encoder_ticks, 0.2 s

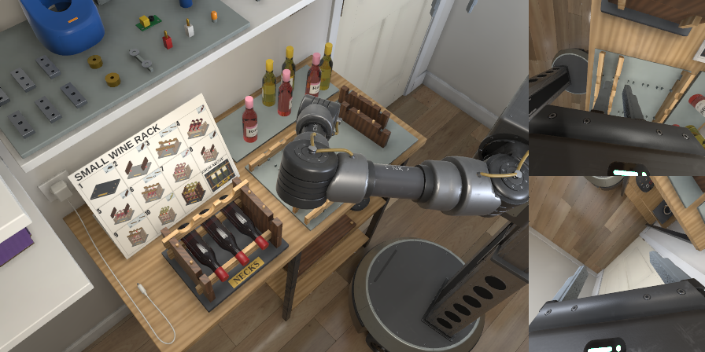R joints 142 54 -141 119 -71 21 -172, 431 -420 291, 0 0 -100, 68 74 0, 110. L joints 106 44 -120 119 -68 1 61, 454 311 151, 0 0 -100, 98 -18 0, 22. Torso joints 874. Base. Camera 135 903 1216, 34 -42 -84, -78 -62 0
3659,2660,438,3403,1242,2288,95,110,3250,2548,683,3397,1272,2058,2747,22,874,0,0,2048

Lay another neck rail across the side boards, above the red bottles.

3659,2660,438,3403,1242,2288,95,110,3196,2490,696,3454,1287,1995,2859,22,874,0,0,2048
